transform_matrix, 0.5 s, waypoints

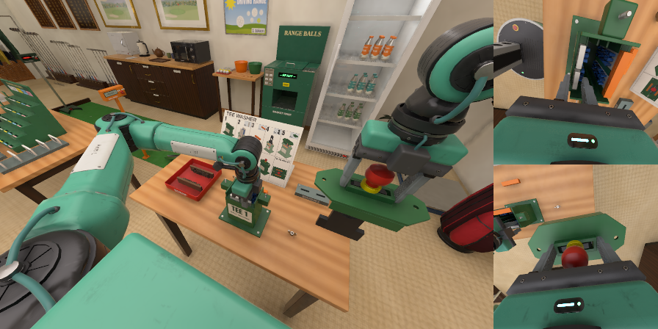R 420 -87 394, 0 0 -100, 1 -100 0, 80. L 435 185 165, -1 0 -100, 100 0 -1, 23. Base. Head 26 42. Camera 131 37 639, 67 32 -67, 44 -90 0
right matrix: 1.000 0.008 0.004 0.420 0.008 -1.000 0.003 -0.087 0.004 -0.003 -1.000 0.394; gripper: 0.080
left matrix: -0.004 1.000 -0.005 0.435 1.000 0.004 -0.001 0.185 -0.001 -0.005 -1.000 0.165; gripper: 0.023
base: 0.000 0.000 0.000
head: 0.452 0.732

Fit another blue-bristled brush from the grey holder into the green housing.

right matrix: 1.000 0.008 0.004 0.420 0.008 -1.000 0.003 -0.087 0.004 -0.003 -1.000 0.396; gripper: 0.070
left matrix: -0.005 1.000 -0.004 0.439 1.000 0.005 0.000 0.185 0.000 -0.004 -1.000 0.193; gripper: 0.034
